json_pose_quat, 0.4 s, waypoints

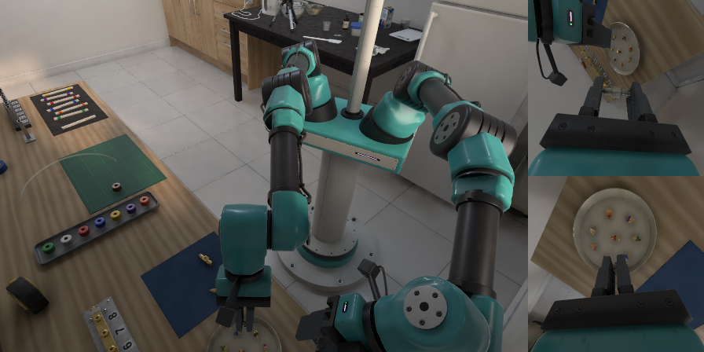R 880 86 55, 34 18 -92, 47 -88 0, 8. L 880 219 136, 22 -69 -68, 0 70 -71, 39. Camera 1097 255 651, -65 -38 -66, -50 87 0
{"right": {"position": [0.880, 0.086, 0.055], "rotation": [0.049, -0.950, -0.240, -0.193], "gripper": 0.008}, "left": {"position": [0.880, 0.219, 0.136], "rotation": [0.103, -0.041, 0.917, -0.383], "gripper": 0.039}}

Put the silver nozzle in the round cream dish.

{"right": {"position": [0.880, 0.087, 0.028], "rotation": [0.046, -0.954, -0.217, -0.203], "gripper": 0.000}, "left": {"gripper": 0.029}}
